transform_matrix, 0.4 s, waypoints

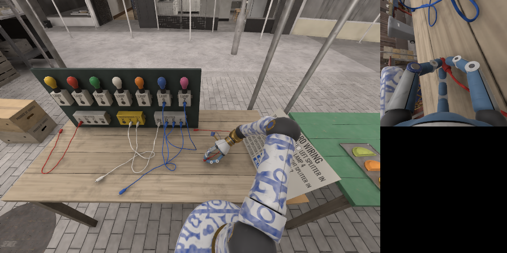R 476 55 43, -34 76 -55, 22 -50 -83, 12, tips 0 -11 146, 14 5 146, -14 5 146. Base. Head 0 46. Camera 21 151 775, 70 0 -72, 0 -100 0
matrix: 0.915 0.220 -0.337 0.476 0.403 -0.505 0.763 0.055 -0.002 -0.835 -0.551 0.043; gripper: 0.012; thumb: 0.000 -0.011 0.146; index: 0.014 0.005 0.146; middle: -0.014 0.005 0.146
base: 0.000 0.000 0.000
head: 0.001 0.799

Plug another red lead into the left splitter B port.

matrix: 0.925 0.199 -0.325 0.481 0.381 -0.494 0.782 0.055 -0.005 -0.847 -0.532 0.134; gripper: 0.000; thumb: 0.000 -0.010 0.145; index: 0.009 0.004 0.145; middle: -0.009 0.006 0.144
